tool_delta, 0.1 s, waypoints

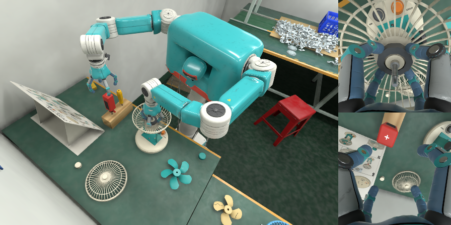R -260 582 602, 0 100 0, 57 0 -82, 89, tips 0 -51 123, 52 0 123, 0 51 123, -51 0 123. L -32 708 519, 0 100 0, 97 0 -22, 48, tips 0 31 122, 30 0 123, 0 -31 123, -31 0 123. Base. Camera 901, 6 78 63, 100 -8 0

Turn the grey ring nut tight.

R500500500500500499501t500500500i501500500m500500500r499500500 L500499500500500532484t500494498i490500497m500511497r511500497
